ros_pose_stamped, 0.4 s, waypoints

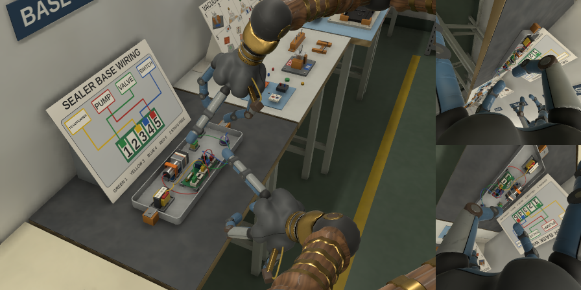R 745 -25 246, 42 1 -91, 91 2 42, 40, tips 0 -30 179, 146 0 158, 0 30 179, -146 0 157. L 593 137 112, 77 -35 -53, 41 91 0, 28, tips 0 24 163, 146 0 157, 0 -23 162, -146 0 158. Base. Camera 321 750 873, 37 -67 -64, -88 -48 -1
right_pose: {position: {x: 0.7447, y: -0.0248, z: 0.2458}, orientation: {x: 0.683, y: 0.698, z: 0.155, w: 0.152}}
right_gripper: {position: 0.0396}
right_thumb: {thumb_x: 0.0000, thumb_y: -0.0297, thumb_z: 0.1790}
right_index: {index_x: 0.1456, index_y: 0.0003, index_z: 0.1577}
right_middle: {middle_x: -0.0001, middle_y: 0.0295, middle_z: 0.1789}
right_ring: {ring_x: -0.1458, ring_y: 0.0000, ring_z: 0.1574}
left_pose: {position: {x: 0.5927, y: 0.1370, z: 0.1119}, orientation: {x: 0.182, y: 0.855, z: -0.102, w: 0.474}}
left_gripper: {position: 0.0278}
left_thumb: {thumb_x: 0.0000, thumb_y: 0.0239, thumb_z: 0.1625}
left_index: {index_x: 0.1461, index_y: -0.0002, index_z: 0.1575}
left_middle: {middle_x: 0.0000, middle_y: -0.0235, middle_z: 0.1624}
left_ring: {ring_x: -0.1460, ring_y: -0.0001, ring_z: 0.1576}
base: {forward: 0.0000, left: 0.0000, turn_left: 0.000}

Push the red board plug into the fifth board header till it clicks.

finished: true
